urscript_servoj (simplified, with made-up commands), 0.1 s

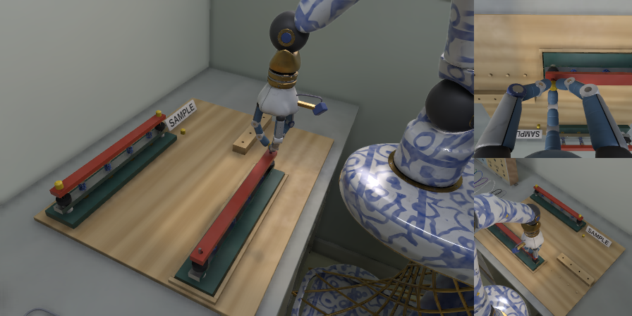R joints -47 14 -31 125 11 43 -51, 396 117 120, 0 0 -100, 50 87 0, 10, tips 0 -12 146, 11 7 146, -12 7 146. Torso joints 543. Base. Camera 217 749 564, 31 -73 -61, -90 -43 6
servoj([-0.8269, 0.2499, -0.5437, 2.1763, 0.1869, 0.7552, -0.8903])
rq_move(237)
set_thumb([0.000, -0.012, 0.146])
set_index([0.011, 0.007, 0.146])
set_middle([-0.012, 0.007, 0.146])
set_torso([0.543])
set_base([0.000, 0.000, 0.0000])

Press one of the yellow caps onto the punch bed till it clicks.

servoj([-0.8203, 0.2616, -0.5378, 2.1818, 0.1977, 0.7395, -0.8993])
rq_move(255)
set_thumb([0.000, -0.007, 0.144])
set_index([0.005, 0.005, 0.143])
set_middle([-0.005, 0.003, 0.143])
set_base([0.000, 0.000, 0.0001])
